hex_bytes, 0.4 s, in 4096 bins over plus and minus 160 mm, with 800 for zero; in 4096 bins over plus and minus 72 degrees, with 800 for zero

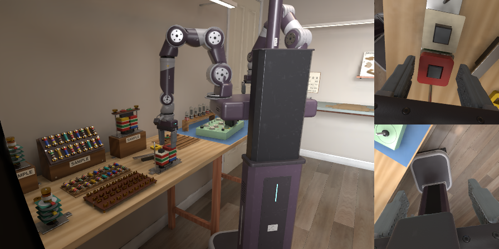R 394 195 1427, 0 100 0, 99 0 15, 94. L -95 384 1079, 0 100 0, -80 0 60, 64. Base. Camera 498, 0 26 97, 100 0 0

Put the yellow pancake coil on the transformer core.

7FE8058008008008000007958A754F8027FD815513800800800
